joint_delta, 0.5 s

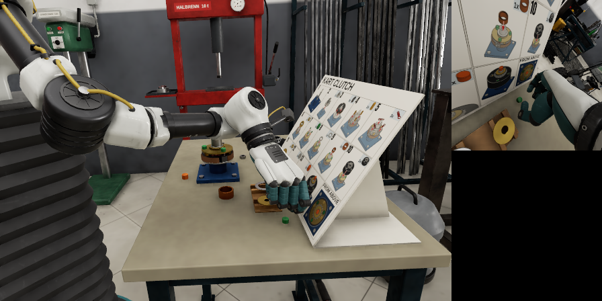R joints -3 47 81 11 -89 103, 304 -639 881, 0 0 -100, -28 -96 0, 13, tips 18 27 106, 17 66 108, 7 43 74, -10 40 66, -22 39 59. Torso joints 443. Base. Camera -140 -889 1185, 70 64 -32, 66 -75 -5

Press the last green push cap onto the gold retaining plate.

R524457435456547485501t500499500i500500500m500500500r500500500l501500500 B500500500
